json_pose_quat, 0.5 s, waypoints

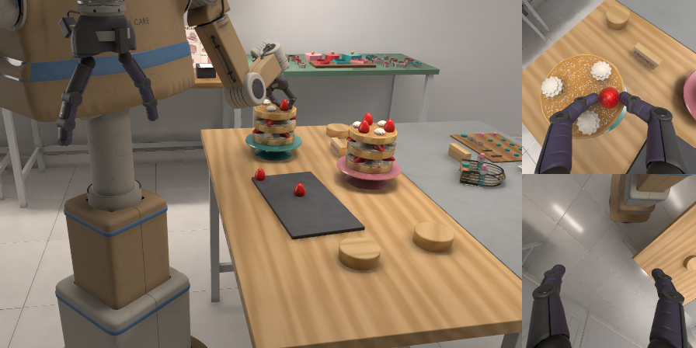R 366 -249 1301, 0 0 -100, 0 100 0, 126, tips 0 -74 146, 0 74 147. L -21 742 1050, -3 57 -82, 100 5 0, 29, tips 0 23 146, 0 -22 147. Base. Camera 941 -661 1522, -55 73 -40, 79 61 3
{"right": {"position": [0.366, -0.249, 1.301], "rotation": [0.001, 0.000, -1.000, 0.001], "gripper": 0.126, "thumb": [0.000, -0.074, 0.146], "index": [0.000, 0.074, 0.147]}, "left": {"position": [-0.021, 0.742, 1.050], "rotation": [0.217, -0.657, -0.693, -0.204], "gripper": 0.029, "thumb": [0.000, 0.023, 0.146], "index": [0.000, -0.022, 0.147]}, "base": [0.000, 0.000, 0.000]}

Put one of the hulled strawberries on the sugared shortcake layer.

{"right": {"rotation": [0.002, 0.000, -1.000, 0.001]}, "left": {"gripper": 0.051, "thumb": [0.000, 0.034, 0.146], "index": [0.000, -0.034, 0.147]}}
